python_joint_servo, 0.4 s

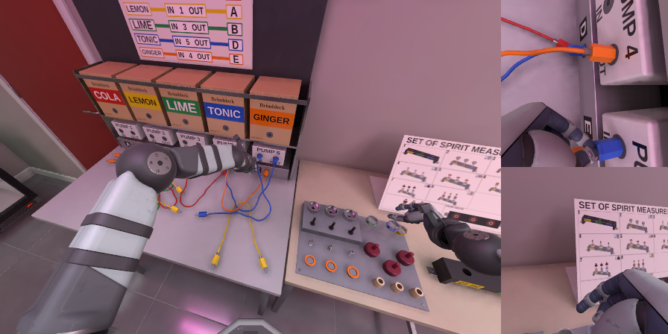R joints 139 112 65 137 75 29 -3, 405 -412 193, 52 37 -77, 57 -82 0, 17, tips 13 19 105, 13 59 105, 6 36 62, -8 34 56. L joints 109 -3 39 68 24 0 115, 688 -28 133, 69 -66 -28, -12 -49 87, 0, tips 12 -40 101, 12 -53 107, 6 -38 52, -9 -36 47. Torso joints 814. Base. Head 0 45. Camera 128 0 650, 71 0 -71, 0 -100 0
right.servo_j([2.422, 1.952, 1.133, 2.389, 1.307, 0.515, -0.053])
right.gripper.move(0.017)
right.move_thumb(0.013, 0.019, 0.105)
right.move_index(0.013, 0.059, 0.105)
right.move_middle(0.006, 0.036, 0.062)
right.move_ring(-0.008, 0.034, 0.056)
left.servo_j([1.908, -0.054, 0.678, 1.181, 0.411, 0.008, 1.999])
left.gripper.move(0.000)
left.move_thumb(0.012, -0.040, 0.101)
left.move_index(0.012, -0.053, 0.107)
left.move_middle(0.006, -0.038, 0.052)
left.move_ring(-0.009, -0.036, 0.047)
torso.move(0.814)
base.move(0.000, 0.000, 0.000)
head.move(0.001, 0.785)

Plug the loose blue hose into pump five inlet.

right.servo_j([2.422, 1.955, 1.138, 2.394, 1.312, 0.513, -0.050])
left.servo_j([1.911, -0.031, 0.676, 1.240, 0.390, 0.075, 2.000])
left.gripper.move(0.014)
left.move_thumb(0.012, -0.018, 0.105)
left.move_index(0.013, -0.060, 0.106)
left.move_middle(0.006, -0.037, 0.061)
left.move_ring(-0.008, -0.034, 0.055)
base.move(0.000, 0.000, -0.001)
